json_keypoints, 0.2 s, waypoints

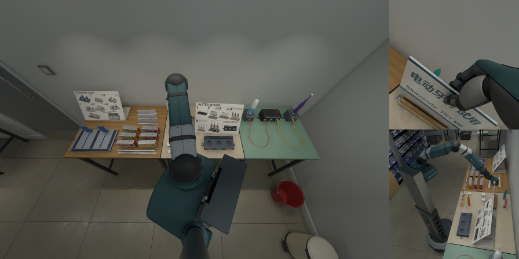R 465 -558 259, 11 3 -99, 44 -90 2, 0, tips 15 39 125, 23 55 126, 7 54 125. Base. Head -64 57. Camera -29 110 1098, 24 -48 -84, -90 -44 0
{"arm": {"points": [452.2, -561.7, 378.5, 460.6, -548.3, 259.1, 469.6, -566.7, 259.5], "thumb": [15.3, 39.0, 124.5], "index": [23.4, 54.6, 125.6], "middle": [7.0, 54.4, 125.1]}, "base": [0.0, 0.0, 0.000], "head": [-1.114, 1.002]}

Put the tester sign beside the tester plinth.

{"arm": {"points": [452.4, -539.8, 422.3, 461.8, -525.7, 303.0, 470.6, -543.6, 303.3], "thumb": [16.4, 50.1, 121.0], "index": [22.2, 48.7, 123.5], "middle": [6.3, 49.3, 122.5]}, "base": [0.1, 0.0, 0.000]}
